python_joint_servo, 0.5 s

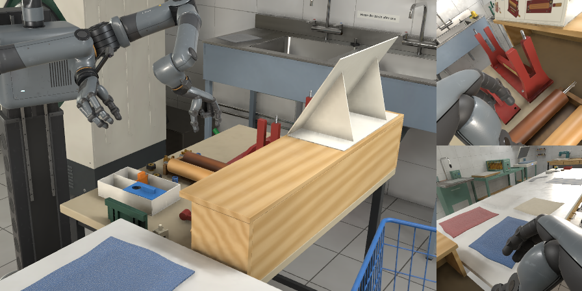R joints 88 42 -65 111 -140 99 -37, 557 46 314, 55 41 -72, 65 -76 7, 43, tips 17 16 124, 26 74 125, 6 76 125, -13 40 67. L joints 106 93 -111 113 -109 93 -43, 477 392 210, 17 5 -98, 10 -99 -3, 39, tips 17 -8 124, 27 -84 125, 6 -44 74, -13 -40 66. Torso joints 676. Base. Camera 1942 -503 837, -78 50 -38, 53 85 2
right.servo_j([1.536, 0.725, -1.136, 1.942, -2.444, 1.728, -0.645])
right.gripper.move(0.043)
right.move_thumb(0.017, 0.016, 0.124)
right.move_index(0.026, 0.074, 0.125)
right.move_middle(0.006, 0.076, 0.125)
right.move_ring(-0.013, 0.040, 0.067)
left.servo_j([1.848, 1.620, -1.945, 1.978, -1.908, 1.628, -0.743])
left.gripper.move(0.039)
left.move_thumb(0.017, -0.008, 0.124)
left.move_index(0.027, -0.084, 0.125)
left.move_middle(0.006, -0.044, 0.074)
left.move_ring(-0.013, -0.040, 0.066)
torso.move(0.676)
base.move(0.000, 0.000, 0.000)

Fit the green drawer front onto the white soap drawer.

right.servo_j([1.573, 0.489, -1.344, 1.567, -2.276, 1.781, -0.565])
right.gripper.move(0.027)
right.move_thumb(0.018, 0.031, 0.121)
right.move_index(0.026, 0.067, 0.123)
right.move_middle(0.006, 0.068, 0.123)
right.move_ring(-0.013, 0.041, 0.066)
left.servo_j([1.864, 1.796, -1.961, 2.022, -2.009, 1.541, -0.953])
left.move_thumb(0.017, -0.009, 0.124)
